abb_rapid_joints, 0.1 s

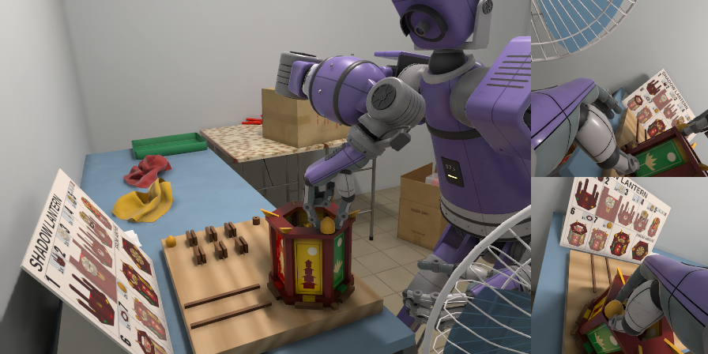R joints 128 -6 -95 96 -108 107 -50, 442 113 193, 0 0 -100, 85 -53 0, 10, tips 13 30 125, 16 64 125, 7 45 70, -10 43 61. L joints -22 13 26 135 100 -27 19, 340 229 113, 56 -82 -7, -81 -57 11, 70, tips 15 -4 124, 21 -89 126, 4 -89 125, -12 -90 122. Torso joints 421. Base. Camera 751 644 486, -33 -89 -32, -93 37 -5
T_ROB_R: MoveAbsJ [127.9,-6.0,-95.3,95.6,-107.5,107.4,-50.1], vmax, fine, tool0;
T_ROB_R: g_MoveTo 9.5;
T_ROB_R: Set_thumb [12.8,29.7,124.7];
T_ROB_R: Set_index [15.8,63.6,125.3];
T_ROB_R: Set_middle [6.6,44.8,70.1];
T_ROB_R: Set_ring [-10.1,42.5,61.1];
T_ROB_L: MoveAbsJ [-21.6,13.4,25.6,134.7,99.8,-27.5,18.8], vmax, fine, tool0;
T_ROB_L: g_MoveTo 69.8;
T_ROB_L: Set_thumb [14.9,-4.5,124.3];
T_ROB_L: Set_index [21.0,-89.4,125.6];
T_ROB_L: Set_middle [4.1,-89.2,125.4];
T_ROB_L: Set_ring [-12.4,-90.3,121.6];
Set_torso [420.7];
Set_base [0.0,0.0,0.0];

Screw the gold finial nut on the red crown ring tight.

T_ROB_R: MoveAbsJ [127.9,-6.1,-95.3,95.4,-107.6,107.3,-50.1], vmax, fine, tool0;
T_ROB_R: g_MoveTo 12.7;
T_ROB_R: Set_thumb [16.2,26.2,124.7];
T_ROB_R: Set_index [14.9,68.1,125.3];
T_ROB_R: Set_middle [6.6,44.7,70.2];
T_ROB_R: Set_ring [-10.1,42.5,60.8];
T_ROB_L: MoveAbsJ [-21.6,13.4,25.6,134.6,99.8,-27.5,18.8], vmax, fine, tool0;
T_ROB_L: g_MoveTo 69.7;
T_ROB_L: Set_thumb [15.2,-4.7,123.9];
T_ROB_L: Set_index [21.0,-88.8,125.6];
T_ROB_L: Set_middle [4.1,-89.2,125.2];
T_ROB_L: Set_ring [-12.5,-90.2,121.6];
Set_base [0.1,0.0,0.0];
